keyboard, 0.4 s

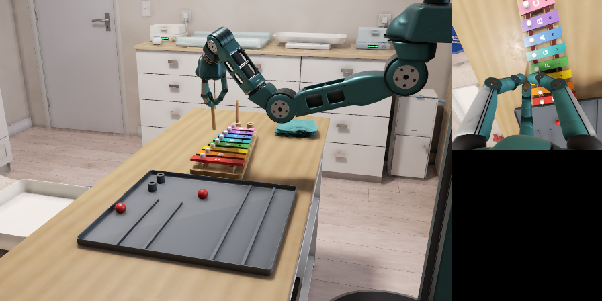R -45 387 1485, 2 97 23, 50 19 -84, 6, tips 0 -11 152, 10 5 152, -10 6 152. Base. Camera 1366, 0 35 93, 100 0 0

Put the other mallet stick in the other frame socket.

> d63 f1 w91 i3 e12 l2 x6
